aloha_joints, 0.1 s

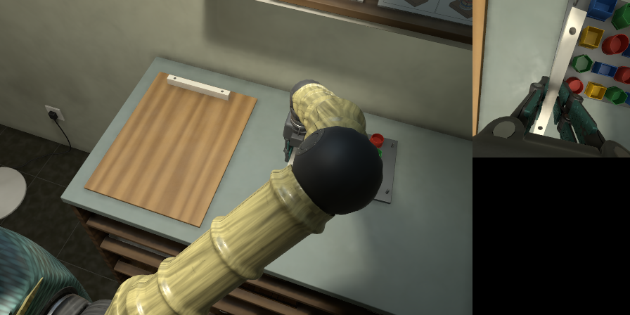R joints 148 35 6 104 -44 -50 17, 711 -435 96, 1 1 -100, -2 -100 -1, 20. Torso joints 602. Base. Camera -14 -488 1091, 54 17 -82, 31 -95 1
[2.581, 0.618, 0.098, 1.811, -0.765, -0.872, 0.300, 0.18, 0.602, 0.000, 0.000, 0.000]

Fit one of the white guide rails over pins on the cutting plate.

[2.560, 0.674, 0.092, 1.717, -0.784, -0.931, 0.215, 0.14, 0.602, 0.000, 0.000, 0.000]
